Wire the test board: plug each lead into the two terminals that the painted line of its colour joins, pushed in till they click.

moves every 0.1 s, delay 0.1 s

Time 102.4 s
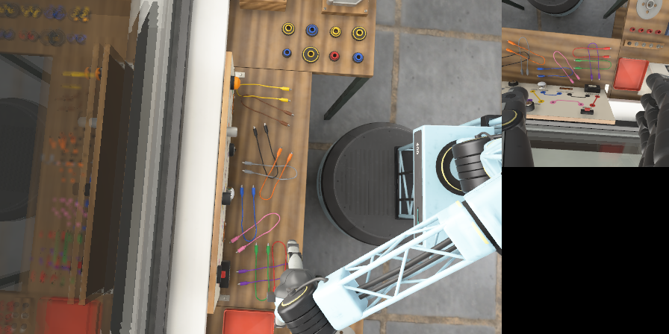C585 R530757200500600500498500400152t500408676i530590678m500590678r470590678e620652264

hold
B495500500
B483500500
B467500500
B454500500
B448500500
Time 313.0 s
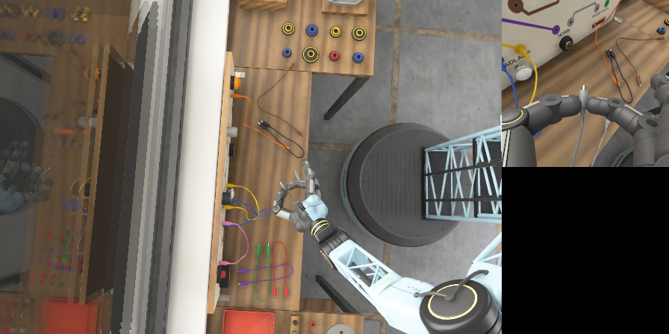C585 R533835261456563564579494561004t500483658i530595676m500510661r470595677e593679199

R500519505501515499500
R500520505501515499500t500518488i500499500m500472479r500499500
R500520505500514499500t500516489i500498500m500475481
R501521507500514499500i500499500m500474481
R500522509500514499500t500515490m500477483
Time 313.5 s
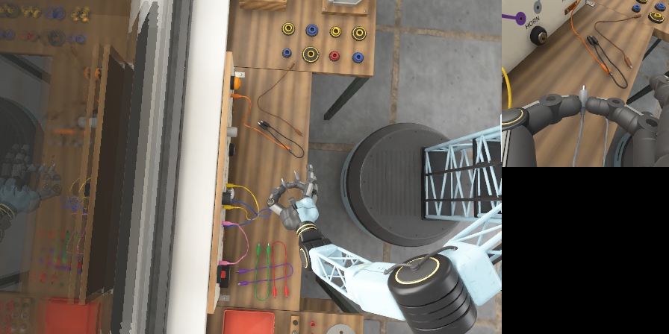C585 R533844264473563573591492540004t500483658i530594677m500510661r470594677e583689209

R501525512501515498500t500514491m500477484r500499500e483529522
R501527514501516498500m500477483
R501529516501515498500m500477484
R500530516500514498500t500511493i500498501m500482488r500499501
R500527512500510499500m500483489
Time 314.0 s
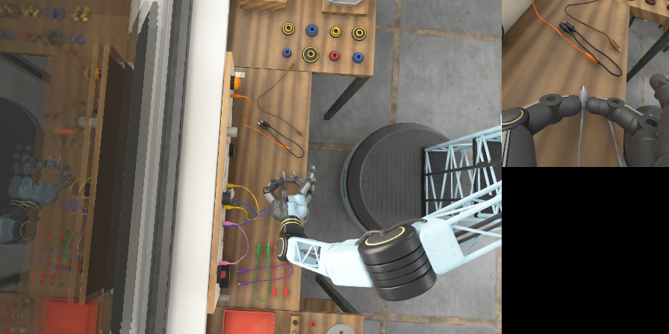C585 R534859271499562578599489510004t500483658i530594676m500510661r470593677e574705221

R500521506t500507496i500499500m500488493
R500511501500501500500t500502499i500501500m500496498r500500499
R500504500t500499500m500501500
Rr500501499
Rt500498500m500501500
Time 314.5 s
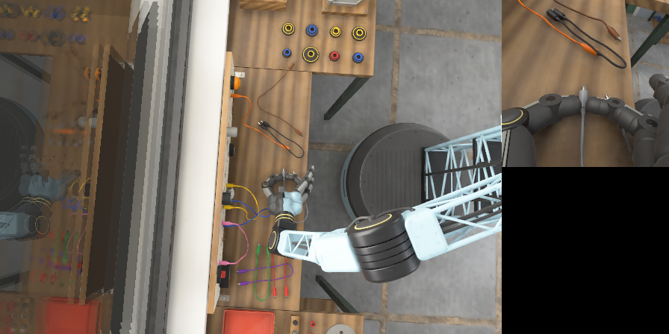C585 R534867273505562578599488503005t500483658i530594677m500511661r470592677e571716227

Rm500501500
Rt500496500i500502499m500504500r500502499
Rt500492500i500512494m500510499r500512495
Rt500489501i500517491m500511499r500517491
Rt500489501i500517490m500507499r500520488
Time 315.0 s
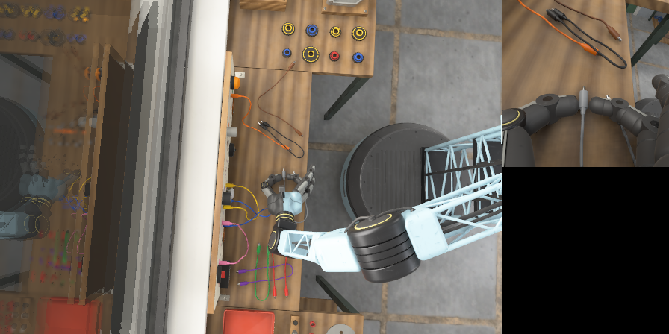C585 R534867273505562578599488503015t500478658i530600674m500517661r470599674e571716227

Ri500516489r500518488
Rt500494500i500514489r500515489
R500498500t500495500i500511491m500501500r500509493
R501484498500498500500i500507494r500505496
R502469494499495501500t500501501i500504497r500503498e506465487
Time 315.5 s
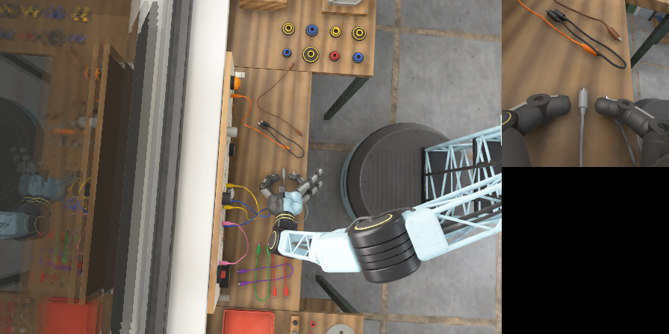C585 R534866273505562578599488503029t500470657i530621660m500522660r470621660e571715227

R506462486498490501500t500505501
R509464479497485501500t500507500
R510466475496482501500
R510468475496481501500
R509472473497481501500
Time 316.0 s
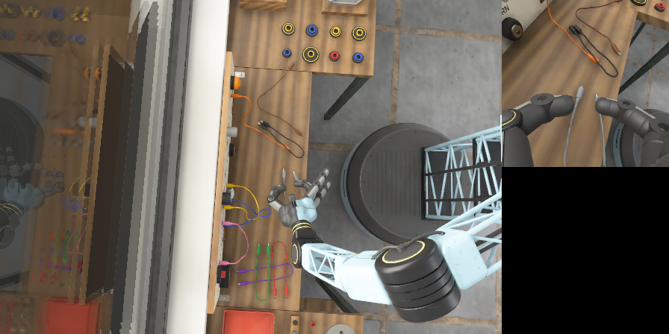C585 R538847264484566573595491528025t500474658i530625657m500522660r470624657e579693216

R506477472497482501500
R503482469498482500500e529478468
R500486468498481500500
R498490465499481500500
R497493465499481500500
